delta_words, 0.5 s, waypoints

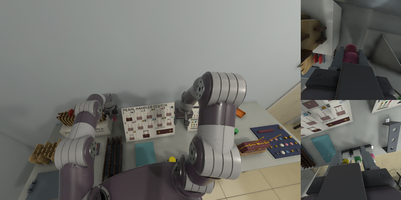R 193 614 385, 0 100 0, 100 0 7, 54. L -292 742 509, 0 100 0, 99 0 15, 39. Base. Camera 915, 0 73 69, 100 0 0

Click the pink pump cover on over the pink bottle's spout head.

R left 1 tipaway 0 L right 23 up 102 near 24 tipaway 0 close 2 B501500500
